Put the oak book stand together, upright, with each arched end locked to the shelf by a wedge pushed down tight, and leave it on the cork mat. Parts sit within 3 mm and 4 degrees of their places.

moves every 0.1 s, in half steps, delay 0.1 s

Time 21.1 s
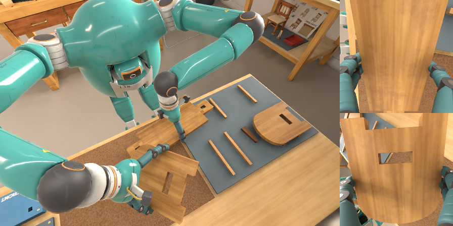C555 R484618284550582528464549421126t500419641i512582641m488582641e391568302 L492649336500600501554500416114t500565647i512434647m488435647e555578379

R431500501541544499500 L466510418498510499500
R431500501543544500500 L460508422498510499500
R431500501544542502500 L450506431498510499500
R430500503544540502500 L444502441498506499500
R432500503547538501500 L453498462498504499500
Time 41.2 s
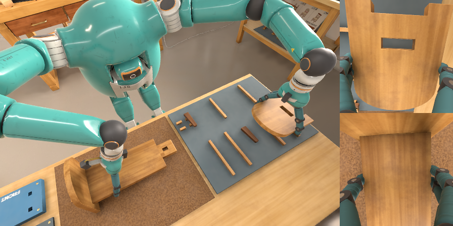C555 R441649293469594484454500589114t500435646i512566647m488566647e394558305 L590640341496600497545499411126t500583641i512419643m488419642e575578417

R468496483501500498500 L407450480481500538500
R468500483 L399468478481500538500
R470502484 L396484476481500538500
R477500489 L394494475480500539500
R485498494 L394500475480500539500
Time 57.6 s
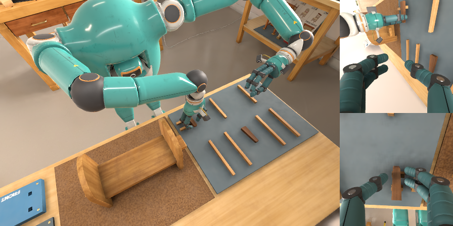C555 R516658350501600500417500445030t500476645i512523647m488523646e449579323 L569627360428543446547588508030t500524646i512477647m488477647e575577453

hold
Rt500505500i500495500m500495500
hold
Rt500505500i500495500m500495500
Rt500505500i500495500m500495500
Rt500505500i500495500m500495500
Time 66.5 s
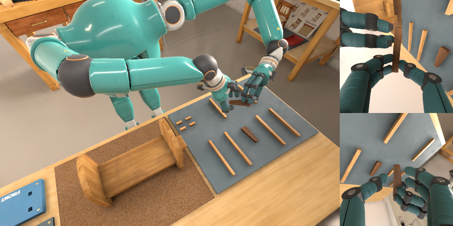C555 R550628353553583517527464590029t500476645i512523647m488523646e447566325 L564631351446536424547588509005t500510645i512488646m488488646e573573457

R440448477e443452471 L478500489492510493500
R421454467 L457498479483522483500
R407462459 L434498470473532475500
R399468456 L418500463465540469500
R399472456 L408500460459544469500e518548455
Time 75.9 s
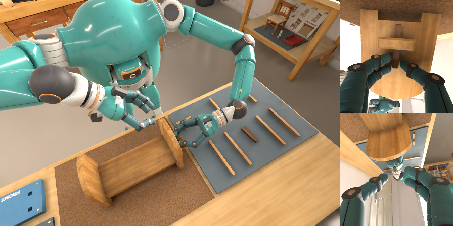C555 R480600321563575520467502594029t500476645i512523647m488523646e368561308 L500644323409518462539503408018t500517645i512482647m488482646e571617416

R481492482454446469500 L573458518484508464500
R483492483452448468500 L587472515478516446500
R484490481452448468500 L598486508473524433500
R482490480450450468500 L602498504473530427500
R485494479450454468500e470520510 L601504501475534428500e501444481
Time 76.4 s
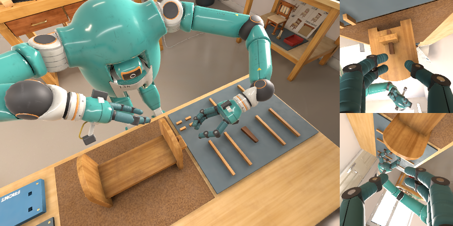C555 R476597317573565524436551557029t500476645i512523647m488523646e359569309 L521637326418546467523474406030t500524645i512477647m488477646e576600420

R488496482452458468500 L599506500478540429500
R495498485457464472500 L599508500484544431500
R504504491471476482500 L597510499490550432500
R508508497485486490500 L598510498494554433500
R506506500493494495500 L598512498499556437500
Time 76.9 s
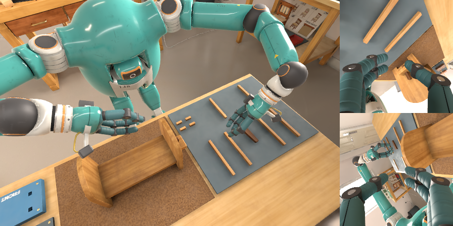C555 R473596312579555526441580508029t500476645i512523647m488523646e354574311 L549639327450585480464459416030t500524645i512477647m488477646e575589413

L592518500504558441500
L582528498508554447500
L570538497509548454500
L544540498507532471500
L520534499504516484500
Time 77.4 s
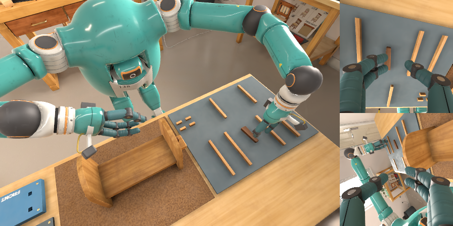C555 R474597312579555527442582504029t500476645i512523647m488523646e355575310 L574645327493600497415493448030t500524645i512477647m488477646e572586403

L506520500
L500506500501502498500
L498502499
hold
hold
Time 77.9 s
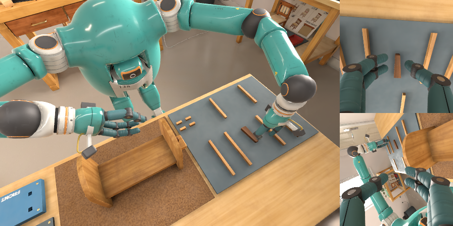C555 R474597312579555527442582504029t500476645i512523647m488523646e354575310 L577650327500600500411500455030t500524645i512477647m488477646e571587402

hold
L495510502
L491520507
L488536515500502500500
L486548520
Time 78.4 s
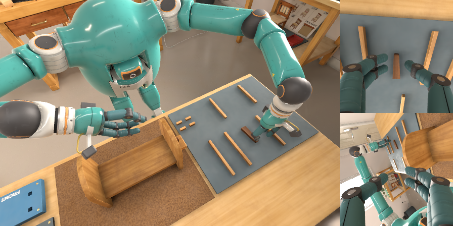C555 R474597312579555527442582504029t500476645i512523647m488523646e354575310 L575653327500600499411500455030t500524645i512477647m488477646e572588402

L488548515e505510510
L494540509
L497526503
L499516502
L500506500
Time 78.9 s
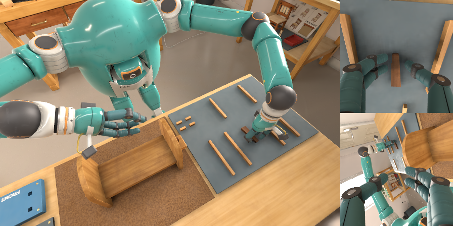C555 R474597312579555527442582504029t500476645i512523647m488523646e354575310 L573663330500600500411500455030t500524645i512477647m488477646e573591405

hold
hold
Lt500495500i500505500m500505500
hold
Lt500495500i500505500
Lt500495500i500505500m500505500
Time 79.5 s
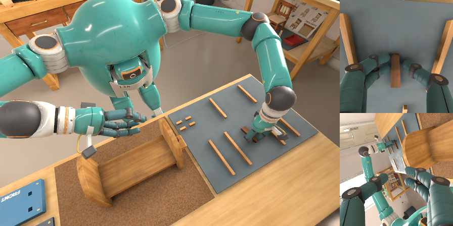C555 R474597312579555527442582504029t500476645i512523647m488523646e354575310 L573664330500600499411499455022t500520645i512481647m488481646e573592405

Lt500495500i500505500m500505500
Lt500495500i500505500
Lt500495500i500505500m500505500
Lt500499500i500501500m500501500
Lt500489495i500509496m500509497
Lt500478488i500518492m500517492
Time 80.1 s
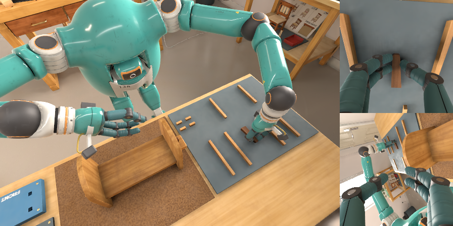C555 R474597312579555527442582504029t500476645i512523647m488523646e354575310 L573663330500600499411499455012t500515646i512486647m488485647e573592405

Lt500470482i500524488m500524488
Lt500472483
Lt500472484
hold
Lm500524488
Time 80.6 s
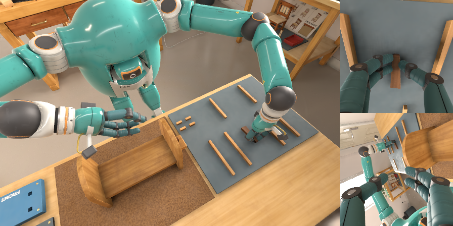C555 R474597312579555527442582504029t500476645i512523647m488523646e354575310 L573664330500600499411499455009t500512644i512487646m488486646e573592405

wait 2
L500494500
L500482500
L496458500
L487438499501500503500
L470424495503496508500
L450420491504494512500
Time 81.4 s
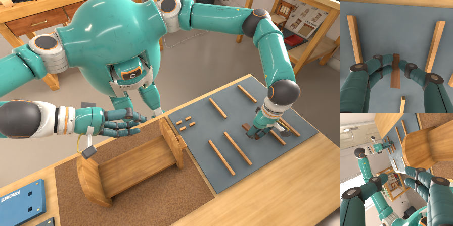C555 R474597312579555527442582504029t500476645i512523647m488523646e355575310 L572655330499600499411499455009t500512644i512487646m488486646e573588405

L429430485503492514500
L414442483505490515500
L407448480506490517500
L407450480506490517500
L404452482506490517500
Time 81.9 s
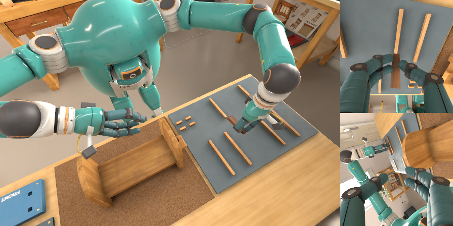C555 R474597312579555527442582504029t500476645i512523647m488523646e354575310 L552637327486599503415490448008t500512644i512487646m488486646e570583400

L404454482506490517500
L404454482506492517500
L404452482506492517500e474480462
L403452479506490517500e472482461
L403452479506490517500
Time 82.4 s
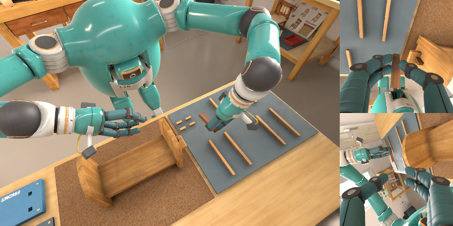C555 R474597312579555527442582504029t500476645i512523647m488523646e355575310 L526624322471595507422481440008t500512644i512487646m488486646e564579390

L405456480508492518500
L408450477506492517500
L412454472507492516500
L420460469506492513500
L441470470
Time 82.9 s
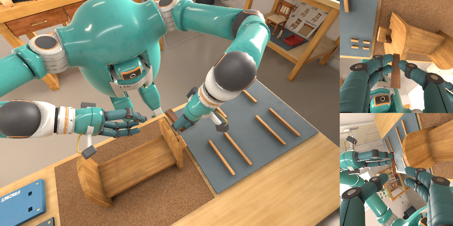C555 R474597312579555527442582504029t500476645i512523647m488523646e355575310 L500611316456589510431474432008t500512644i512487646m488486646e554576378

L464482477500498504500t500473485i500524488
L485492488
hold
L500500500
hold
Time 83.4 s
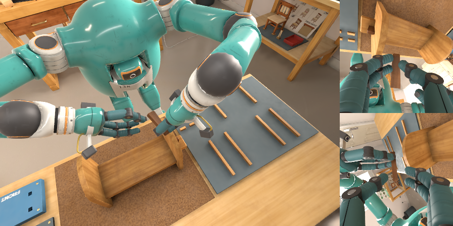C555 R474597312579555527442582504029t500476645i512523647m488523646e355575310 L491606312452587510434472430008t500512644i512487646m488486646e548575372

hold
R505504504504492500500
R509510510506484500500
R512516518511474500500
R517518522514468501500
R519520523513470501500
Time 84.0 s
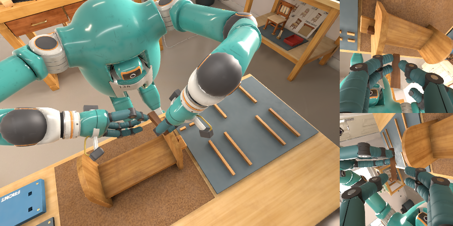C555 R476599315576553538442581502029t500476645i512523647m488523646e359579307 L491607312452587510434472430008t500512644i512487646m488486646e548575372

R517518522509476499500
R515514521506486500500
R513510516
R511506511t500500501
R507504509 Lt500474485m500525487
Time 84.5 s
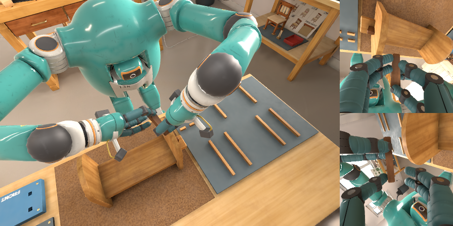C555 R480603321567550555442581497030t500476645i512523647m488523646e368586303 L491607312452587510434472430008t500512644i512487646m488486646e548575372

hold
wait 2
Rt500501499i500495500m500496500
hold
R500502500i500495500m500496500
Ri500495500m500495500
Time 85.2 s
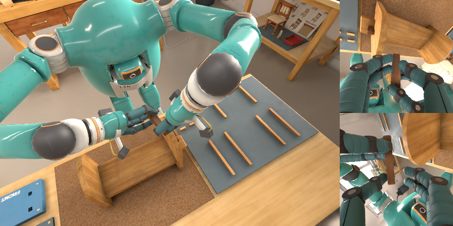C555 R481603322567550555442581498027t500476646i512520647m488521646e369586303 L491607312452587510434472430008t500512644i512487646m488487646e548575372

Ri500495500
Rt500500501i500495500m500496500
Rt500500501i500495500m500495500
Rt500501500i500495500
Rt500500499i500494500m500495500
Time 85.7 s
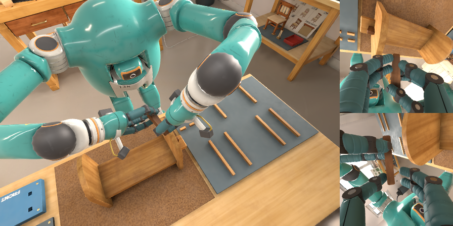C555 R481603322567550555442581498021t500475646i512512647m488514646e369586303 L491607312452587510434472430008t500512644i512487646m488486646e548575372

Ri500494500m500495500
Ri500494500m500495500
Rm500495500
Rm500495500
Rt500504499i500497498m500498499
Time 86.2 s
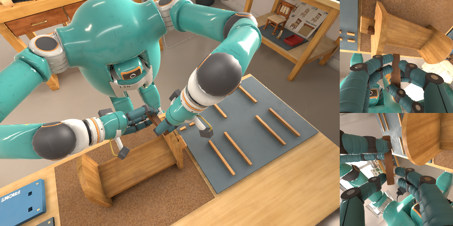C555 R481604322567550555442581498014t500474645i512505647m488507647e369586303 L491607312452587510434472430008t500512644i512487646m488487646e548575372

Rt500514496i500491495m500492496
Rt500524490i500483490m500485491
Rt500529486i500479488m500481489
Rt500526487i500478487m500486492
Rt500526487i500476486
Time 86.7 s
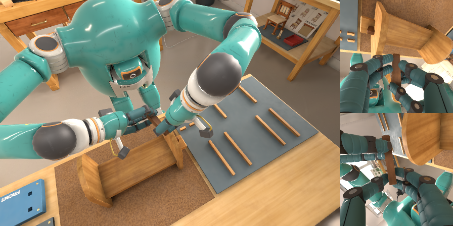C555 R481604322567550555442581498001t500481644i512503646m488496641e369586303 L491607312452587510434472430008t500513644i512487646m488487646e548575372

Rt500525487i500473484m500496499
Rm500498500
Ri500472483
hold
Rt500513495i500485493m500499500
Rt500499500i500499500m500499500
Rt500498500i500501500m500501500
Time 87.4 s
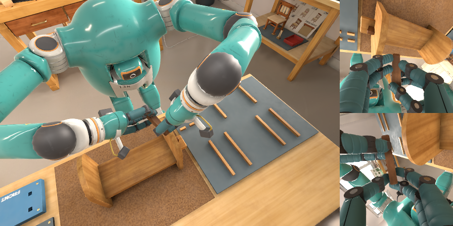C555 R481603322567550555442581498000t500482643i512504646m488493640e369586303 L491607312452587510434472430008t500513644i512487646m488487646e548575372

Rt500498500i500502500m500503500
Rt500497499i500503499m500505500
Rt500493500i500512499m500517503
Rt500490501i500516500m500525505 Lt500474486m500525486
Rt500493502m500531506
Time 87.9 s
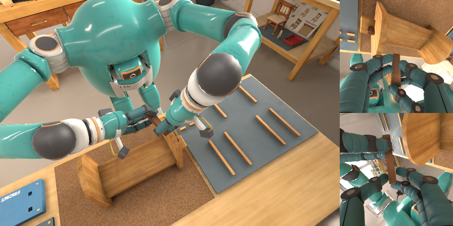C555 R481603322567550555442581497010t500476643i512509646m488498640e368586303 L491607312452587510434472430008t500513644i512487646m488487646e548575372

Rt500498502m500518504
Rt500503501m500506502
Rt500505500
Rt500506500
hold
